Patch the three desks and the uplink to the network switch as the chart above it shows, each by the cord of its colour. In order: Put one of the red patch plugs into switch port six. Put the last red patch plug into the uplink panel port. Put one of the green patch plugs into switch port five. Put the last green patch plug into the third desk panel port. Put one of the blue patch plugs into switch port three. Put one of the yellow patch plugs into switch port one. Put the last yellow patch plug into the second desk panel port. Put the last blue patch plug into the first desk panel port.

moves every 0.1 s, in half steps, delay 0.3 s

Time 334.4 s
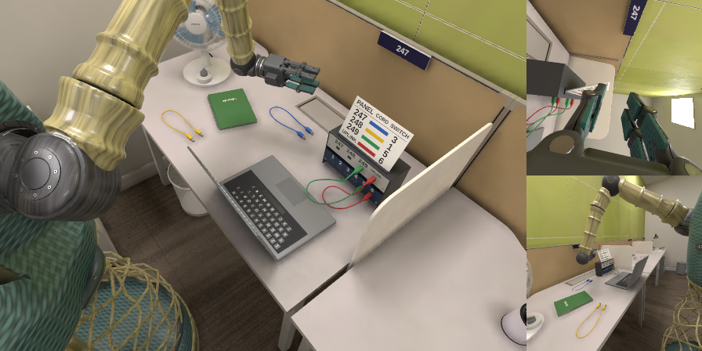C551 R538647467588497453489402485037e475541440

R495520512524508490500
R496520509520510490500
R497520511521510492500
R497520511522508494500
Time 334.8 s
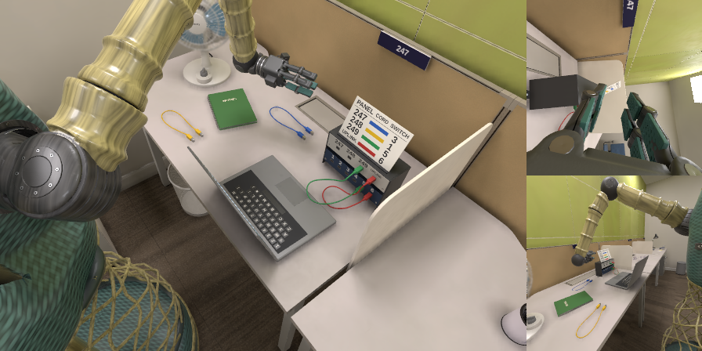C551 R537654470584504446479410461037e477548442

R498520508525504495500
R498520508524506493500
R497520511518510491500
R497522511516512493500
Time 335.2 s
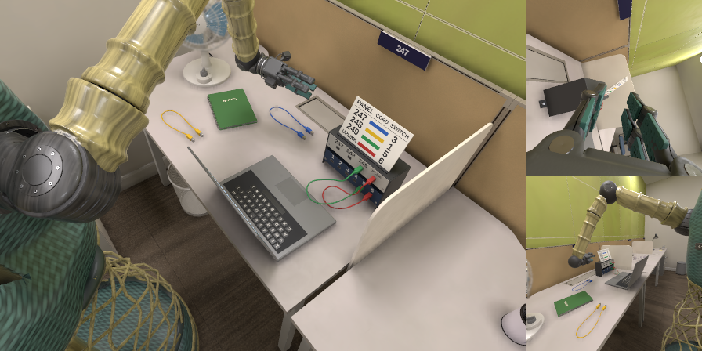C551 R537658473581507441472418451037e478551443

R497522511518512492500
R496520509521510492500
R496520509524504493500
R496522509524504493500
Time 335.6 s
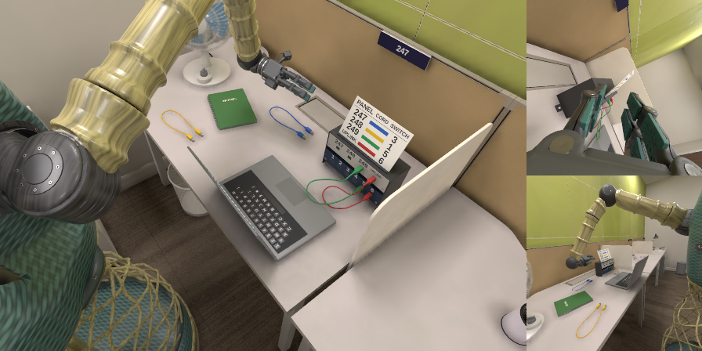C551 R536662475577512438464428441037e480555445

R496524509520512490500
R497524511517516490500
R499526510518514491500
R498524508521510492500
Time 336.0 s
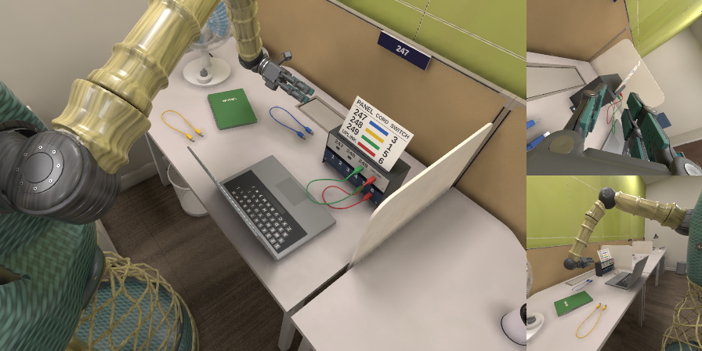C551 R536668477574519435455443432037e481560446

R496524509521506492500
R496518509518502494500
R499510505510500497500
hold
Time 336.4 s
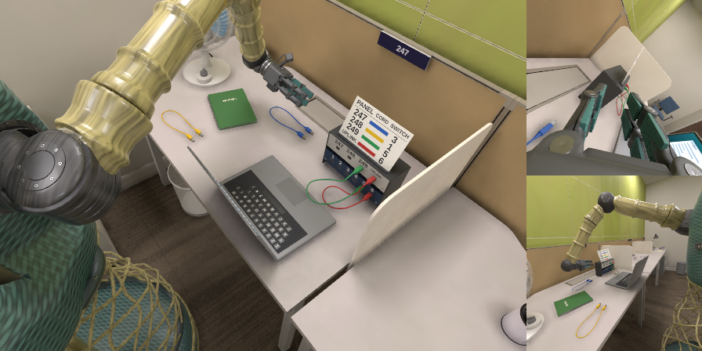C551 R536673479569523431445454430037e482564447

hold
hold
R497532511524516490500
R494568522546530480500
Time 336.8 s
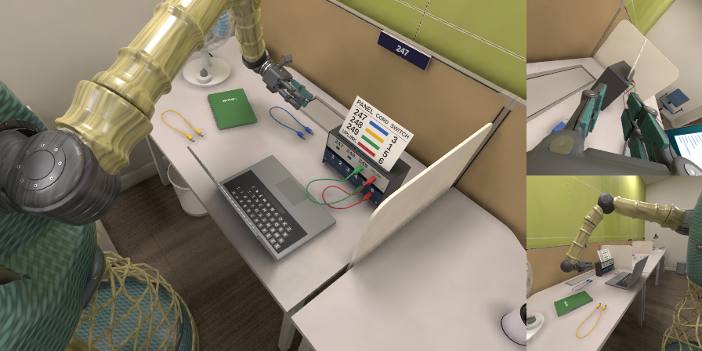C551 R535675480569526433443462427037e482565447

R497588523546534480500
R501586521538528482500
R501572513527520486500
R500558507516512493500
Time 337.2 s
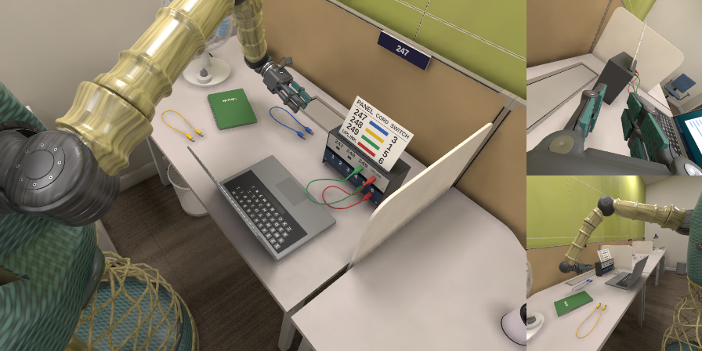C551 R535682482564533430433478429037e483570448

R500534504
hold
hold
hold
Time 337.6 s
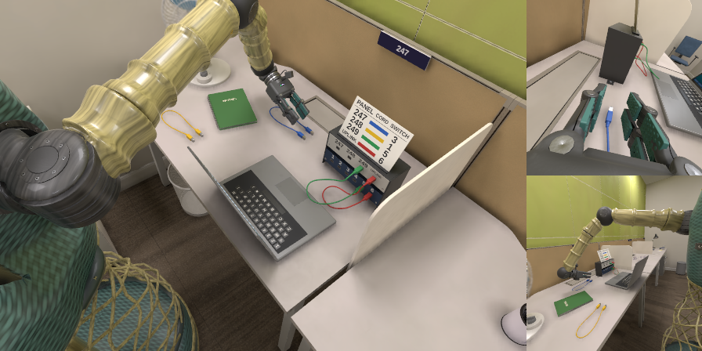C551 R535698486556541428421500439037e485584450

hold
hold
hold
hold
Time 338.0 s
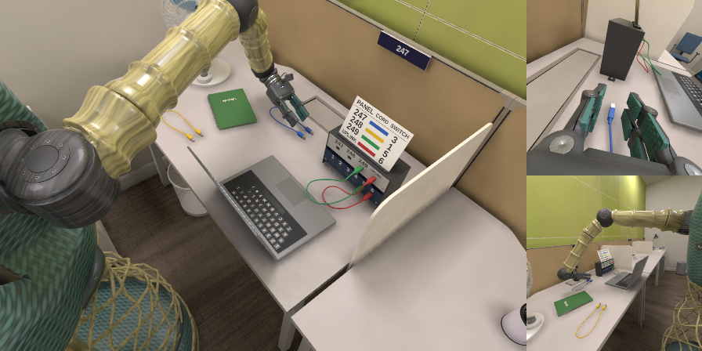C551 R535700486556542428421500439037e485585450

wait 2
R500506496500500500497
R498514492
R498522489500500500491
R499524491502500499490
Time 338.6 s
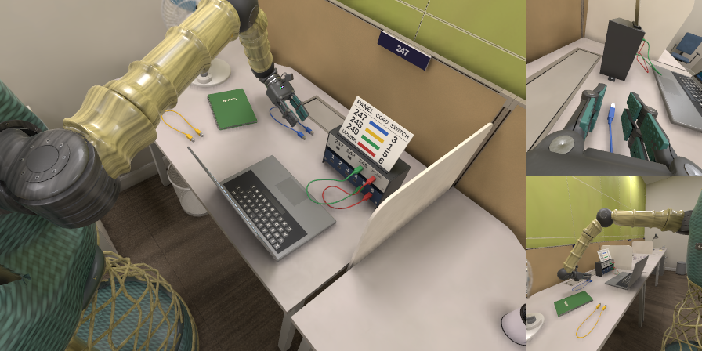C551 R535700486556542428421500439037e485585450

R499522491
R499518491500500500500
R500514493
R501514495
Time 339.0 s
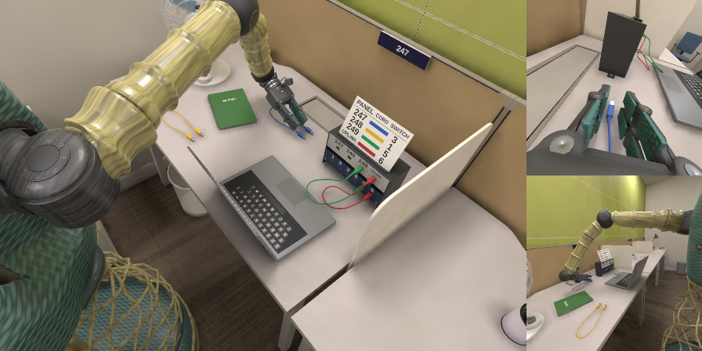C551 R535704484556542428421500439024e485587450

R502512496
R502510496
R502506496
R502506496
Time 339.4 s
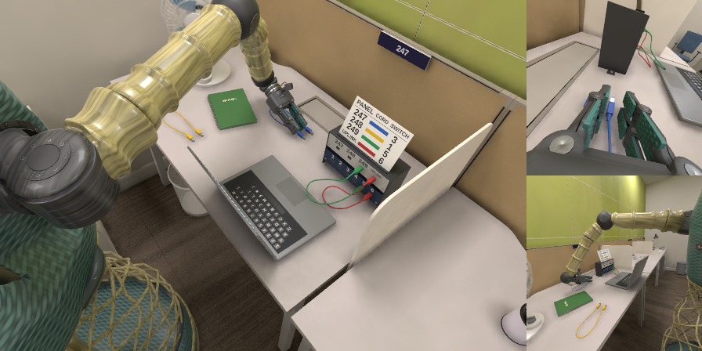C551 R535708483556542428421500439024e485590450

hold
hold
R499502498500500500476
hold
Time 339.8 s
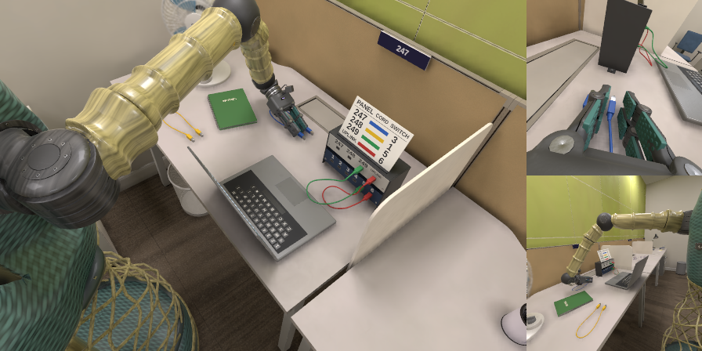C551 R536710482556542428421500439024e486591450

hold
hold
hold
hold
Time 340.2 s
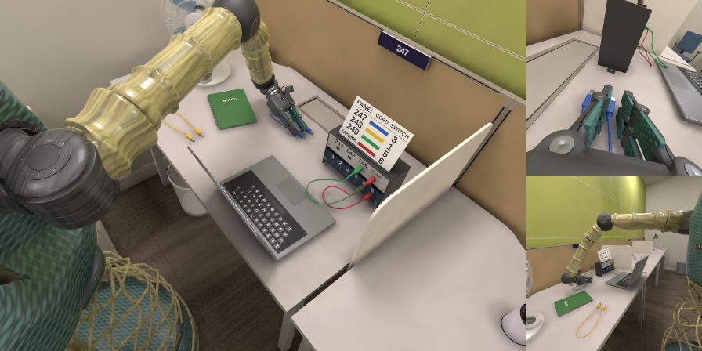C551 R535710482555542428421500439011e486591450

R497478490497496502500
R489452478489492504500
R482430462479484508500
R474424445469476511500
R470430430460470515500
